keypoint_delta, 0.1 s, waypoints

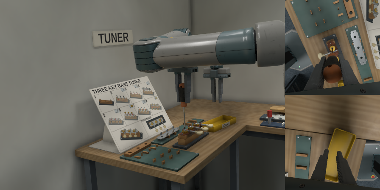R 367 348 1573, 1 100 -1, 81 -1 -59, 22. L 157 274 1285, 0 100 0, -67 0 75, 33. Base. Camera 475, -1 19 98, 100 6 0

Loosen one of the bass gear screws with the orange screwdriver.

R501499500 L500495500508500493493500506 B500499500
